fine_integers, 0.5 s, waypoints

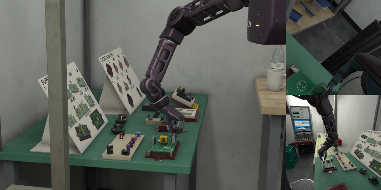R 270 -326 58, 4 1 -100, -96 29 -4, 0, tips 14 30 104, 14 46 105, 6 38 52, -9 36 47, -18 35 43. Base. Camera 642 1290 579, -15 -96 -22, -99 15 1
27034,-32618,5848,-18484,24937,-265,0,1408,2974,10406,1351,4649,10531,569,3809,5227,-882,3602,4675,-1826,3502,4265,0,0,0

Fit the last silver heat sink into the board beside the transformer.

27041,-32599,5357,-18721,24785,-251,21,1408,4174,10006,1565,3549,10137,568,3807,5213,-902,3624,4643,-1777,3453,4308,-3,4,0
